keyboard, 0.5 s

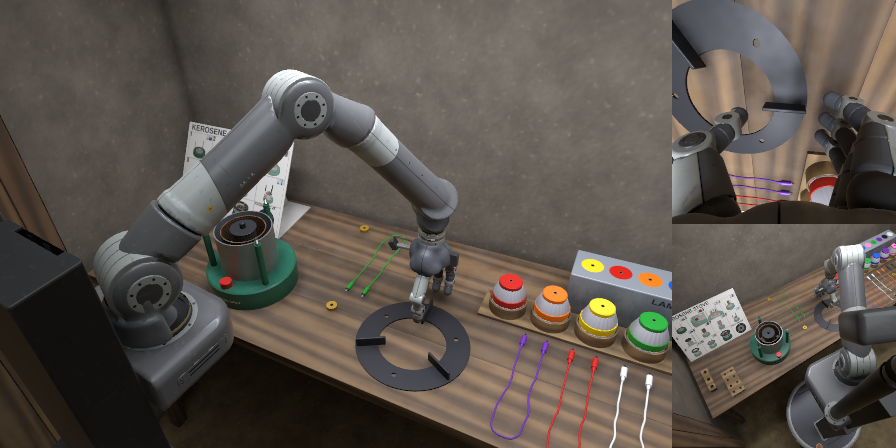R 152 904 921, -3 100 -6, 49 7 87, 98, tips 0 -62 176, 30 60 178, 0 59 178, -30 59 178. Base. Camera 1764, -5 58 81, 100 8 0

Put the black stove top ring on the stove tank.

> f35 s1 x38 thumb 0 18 0 index 0 -22 0 middle 0 -23 0 ring 0 -23 0
